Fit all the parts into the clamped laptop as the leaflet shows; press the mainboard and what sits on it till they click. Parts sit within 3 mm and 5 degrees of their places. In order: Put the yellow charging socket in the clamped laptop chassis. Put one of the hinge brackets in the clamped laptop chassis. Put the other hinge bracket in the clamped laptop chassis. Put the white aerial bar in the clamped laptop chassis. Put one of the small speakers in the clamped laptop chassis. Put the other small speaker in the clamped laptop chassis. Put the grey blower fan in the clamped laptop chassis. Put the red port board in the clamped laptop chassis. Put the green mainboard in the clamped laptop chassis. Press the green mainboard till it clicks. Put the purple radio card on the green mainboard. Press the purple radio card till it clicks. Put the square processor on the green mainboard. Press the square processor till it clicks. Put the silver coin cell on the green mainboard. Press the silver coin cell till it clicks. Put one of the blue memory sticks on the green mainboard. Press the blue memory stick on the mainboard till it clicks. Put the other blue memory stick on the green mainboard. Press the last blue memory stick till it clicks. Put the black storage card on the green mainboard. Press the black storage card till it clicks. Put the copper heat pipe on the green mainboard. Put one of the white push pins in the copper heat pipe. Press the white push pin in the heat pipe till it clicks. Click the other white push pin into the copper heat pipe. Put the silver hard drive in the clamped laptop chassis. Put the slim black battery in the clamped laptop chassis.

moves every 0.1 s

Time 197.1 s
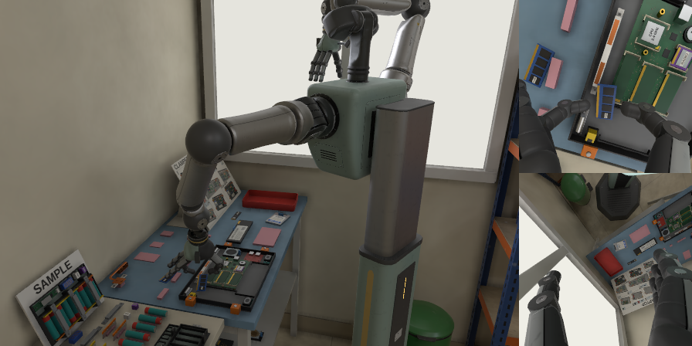C519 R565544653500600500429500430126t500425645i523574647m500574647r477574647e641486656 L454685542499596527600502499038t500529629i523398629m500473631r477397629e473559475

L501518499
L502516500
L501508500
hold
hold
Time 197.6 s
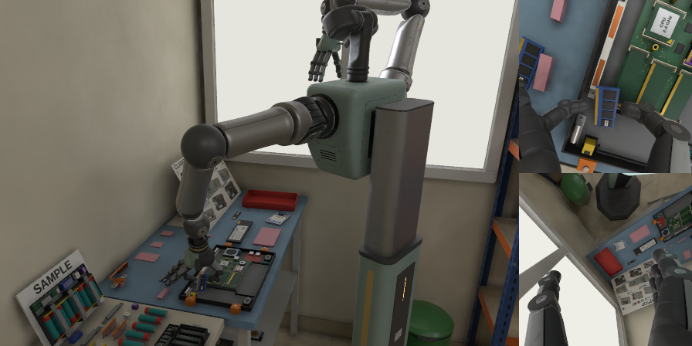C519 R565544653500600500429500430126t500425645i523574647m500574647r477574647e641486656 L454691542499597526600501499038t500529629i523398629m500473631r477397629e470562477

hold
hold
Lt500497500m500502500
Lt500494500m500505500
Lm500505500
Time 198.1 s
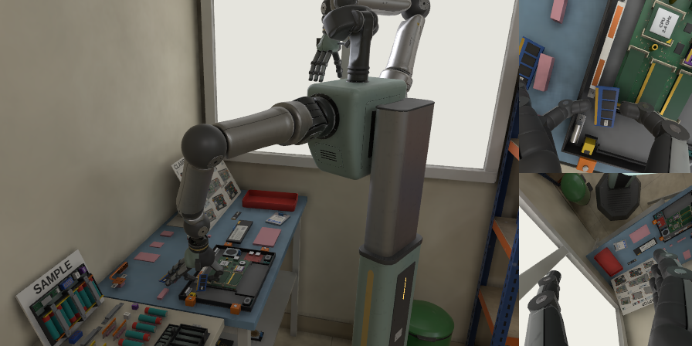C519 R565544653500600500429500430126t500425645i523574647m500574647r477574647e641486656 L455691542499597526600501499036t500528629i523398629m500474631r477397629e470562477

Lm500505500
Lt500498500m500505500
Lt500498500m500505500
Lt500498500m500505500
Lt500497500m500505500
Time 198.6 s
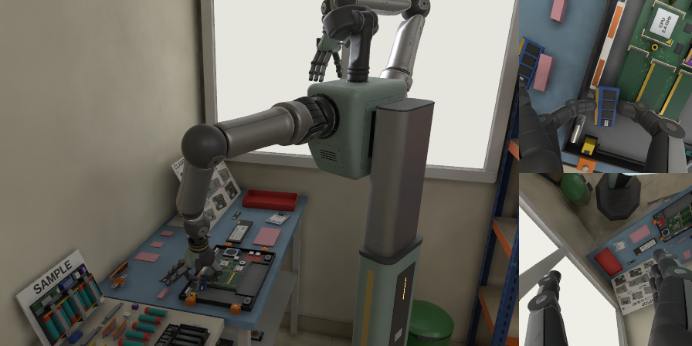C519 R565544653500600500429500430126t500425645i523574647m500574647r477574647e641486656 L455691542499597526600501499024t500523629i523398629m500481631r477397629e470562477

Lt500500499m500502499
Lt500498498i500503502m500505497r500503503
Lt500496497i500506505m500508495r500506505
Li500506505r500506505
Lt500494498i500506505m500508496r500506505
